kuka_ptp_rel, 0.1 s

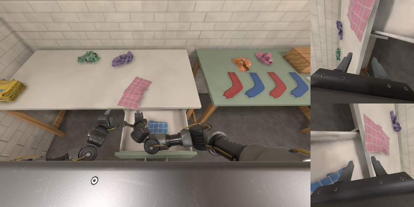R joints 35 -3 -104 82 54 -69 -41, 462 114 839, 75 20 -63, 64 -1 77, 52. L joints 8 44 -71 107 53 -38 -55, 473 305 837, 88 4 -47, -47 0 -88, 58. Torso joints 845. Base. Head 0 57. Camera 120 1 1527, 54 0 -84, 0 -100 0

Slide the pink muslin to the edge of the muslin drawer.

R: PTP_REL {A1 -0.83, A2 -0.77, A3 2.24, A4 -2.57, A5 -3.18, A6 1.99, A7 1.17}
